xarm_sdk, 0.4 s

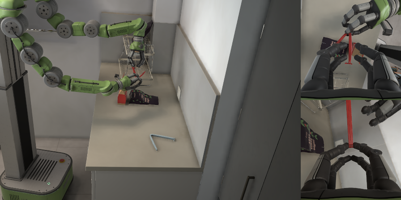R 713 90 217, 65 76 -5, 26 -16 95, 5, tips 18 -10 146, 18 11 147, -18 6 144, -18 -6 144. L 677 159 291, 1 -33 -94, -91 -40 13, 18, tips 18 17 147, 18 -17 147, -18 -17 146, -18 17 147. Base. Camera 946 -1687 1086, -7 87 -49, 99 13 9
right.set_servo_cartesian([713.2, 90.4, 217.0, 93.0, -17.5, 138.6])
right.set_gripper_position(35)
right.move_thumb(18.3, -10.0, 146.5)
right.move_index(18.4, 11.3, 146.7)
right.move_middle(-18.4, 6.3, 143.7)
right.move_ring(-18.4, -5.9, 143.6)
left.set_servo_cartesian([677.0, 158.8, 291.4, 172.2, -17.7, -63.7])
left.set_gripper_position(122)
left.move_thumb(18.0, 17.1, 147.0)
left.move_index(18.4, -16.9, 146.9)
left.move_middle(-18.4, -17.1, 146.4)
left.move_ring(-18.4, 17.0, 146.8)
base.move(0.0, 0.0, 0.0)

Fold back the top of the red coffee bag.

right.set_servo_cartesian([710.9, 68.8, 211.9, 90.4, -14.7, 137.0])
right.set_gripper_position(0)
right.move_thumb(18.3, -1.2, 142.7)
right.move_index(18.4, -2.7, 141.0)
right.move_middle(-18.4, 0.9, 140.9)
right.move_ring(-18.4, 0.2, 141.0)
left.set_servo_cartesian([657.5, 159.5, 294.9, 173.5, -21.1, -69.6])
left.set_gripper_position(125)
left.move_thumb(18.0, 17.3, 147.0)
left.move_index(18.4, -17.3, 147.0)
left.move_middle(-18.4, -16.9, 147.2)
left.move_ring(-18.4, 17.4, 146.9)
